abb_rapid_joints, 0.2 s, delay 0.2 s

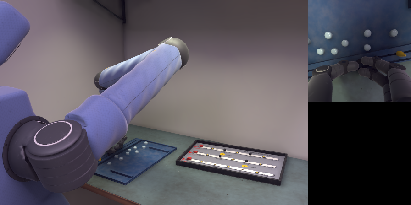R joints 110 8 -113 95 -69 17 18, 750 98 21, 0 -1 -100, -92 39 0, 2, tips 0 -14 159, 15 13 161, -15 8 159. Torso joints 539. Base. Camera -411 -719 635, 86 44 -26, 44 -90 -3
MoveAbsJ [109.5,8.2,-113.3,94.5,-69.0,17.4,18.5], vmax, fine, tool0;
g_MoveTo 1.8;
Set_thumb [0.0,-13.9,158.7];
Set_index [15.2,12.6,160.8];
Set_middle [-15.2,8.1,158.9];
Set_torso [539.1];
Set_base [0.0,0.0,0.0];

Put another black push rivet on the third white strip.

MoveAbsJ [109.8,8.4,-113.1,94.8,-69.3,17.7,18.6], vmax, fine, tool0;
g_MoveTo 0.0;
Set_thumb [0.0,-10.4,157.0];
Set_index [15.2,8.2,158.8];
Set_middle [-15.2,7.1,158.4];
